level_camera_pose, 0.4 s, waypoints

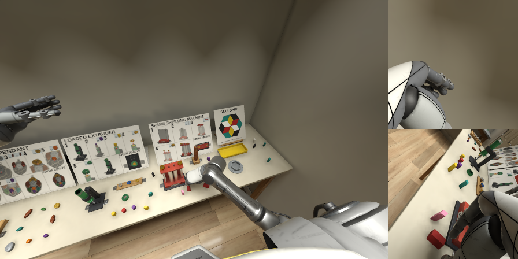R -6 735 348, -4 97 23, -98 0 -18, 16, tips 15 28 134, 17 73 136, 7 47 80, -11 44 71. L -439 214 348, 72 1 69, 69 -12 -72, 104, tips 9 10 133, 25 -112 135, 7 -113 135, -11 -113 131. Base. Camera 800, 0 67 74, 100 0 0
R498684337496597523402500482016t500500500i500500500m500500500r500500500 L390553337572501569569488428104t500500500i500500500m500500500r500500500 B500500500

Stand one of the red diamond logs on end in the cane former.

R491689337496597522401500484016m500500499
